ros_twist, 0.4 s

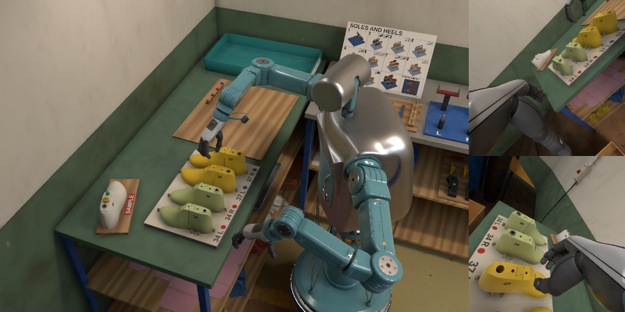R 554 -128 984, 1 0 -100, 83 55 1, 29, tips 16 25 124, 24 69 125, 6 69 125. L 450 350 997, 0 0 -100, -87 50 0, 96, tips 15 12 123, 21 -106 124, 4 -106 125. Base. Camera 570 1283 2246, -5 -74 -67, -100 10 -3

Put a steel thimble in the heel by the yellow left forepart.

right_twist: {linear: {x: -0.027, y: -0.243, z: 0.000}, angular: {x: -0.01, y: 0.00, z: -0.26}}
right_gripper: {position: 0.029}
right_thumb: {thumb_x: 0.000, thumb_y: 0.000, thumb_z: 0.000}
right_index: {index_x: 0.000, index_y: 0.000, index_z: 0.000}
right_middle: {middle_x: 0.000, middle_y: 0.000, middle_z: 0.000}
left_twist: {linear: {x: 0.000, y: 0.000, z: 0.000}, angular: {x: 0.00, y: 0.00, z: 0.00}}
left_gripper: {position: 0.096}
left_thumb: {thumb_x: 0.000, thumb_y: 0.000, thumb_z: 0.000}
left_index: {index_x: 0.000, index_y: 0.000, index_z: 0.000}
left_middle: {middle_x: 0.000, middle_y: 0.000, middle_z: 0.000}
cmd_vel: {linear: {x: 0.000, y: 0.000}, angular: {z: 0.000}}
